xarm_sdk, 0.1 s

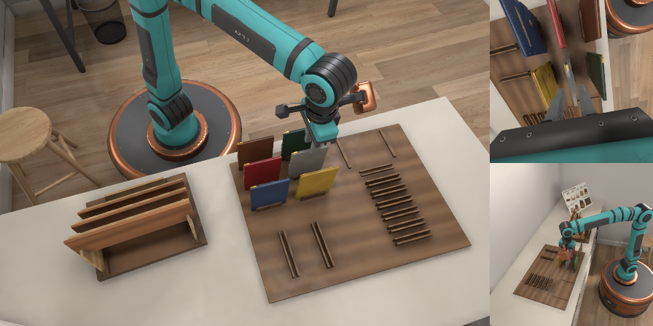R 634 214 173, 0 0 -100, -98 22 0, 26. Base. Camera 998 -154 930, -45 23 -86, 47 88 -1
arm.set_servo_cartesian([633.7, 214.5, 173.3, 180.0, -0.1, -102.8])
arm.set_gripper_position(199)
base.move(0.0, 0.0, 0.0)

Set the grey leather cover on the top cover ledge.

arm.set_servo_cartesian([634.5, 214.2, 142.0, 180.0, -0.1, -102.8])
base.move(-0.1, 0.0, 0.0)
